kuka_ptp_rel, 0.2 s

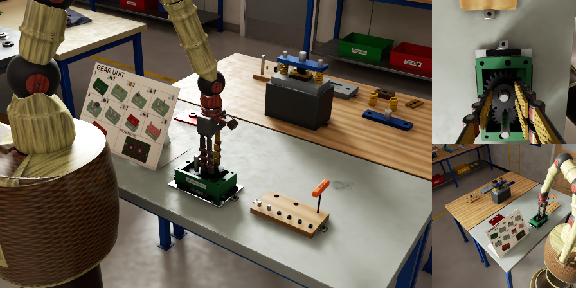R joints 24 20 45 93 -1 21 -119, 481 -202 105, 0 -1 -100, -99 -10 0, 38. Torso joints 418. Base. Camera -575 -1124 981, 66 56 -50, 65 -76 0

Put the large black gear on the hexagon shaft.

PTP_REL {A1 -0.06, A2 0.58, A3 0.29, A4 -0.32, A5 -0.02, A6 -0.56, A7 0.08}
GRIP(0.0)
